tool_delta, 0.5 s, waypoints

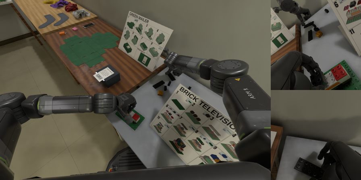R 277 604 591, -15 97 18, 94 9 32, 28, tips 16 17 107, 16 77 108, 6 43 74, -10 40 66, -21 39 60. L -33 538 260, 0 100 0, -64 0 -77, 26, tips 15 -26 124, 24 -67 125, 6 -67 125, -10 -43 56, -22 -42 51. Base. Camera 634, 0 81 58, 100 0 0

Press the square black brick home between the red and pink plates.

R500500500500500500499t500500500i501499500m500500500r500500499l500500499 L500499518500502500485t503470489i498516495m499515494r500501500l500500500 B500500500
